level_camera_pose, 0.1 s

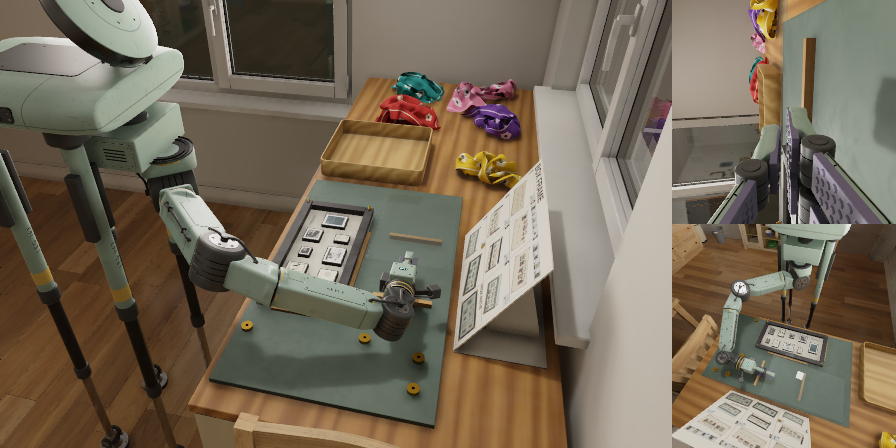R 161 839 1005, 25 18 95, -4 98 -17, 3. Base. Camera 922, -1 59 81, 100 2 0
R540710501525518595496598483003 B500500500

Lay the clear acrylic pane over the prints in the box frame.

R540710501524518595495598483000
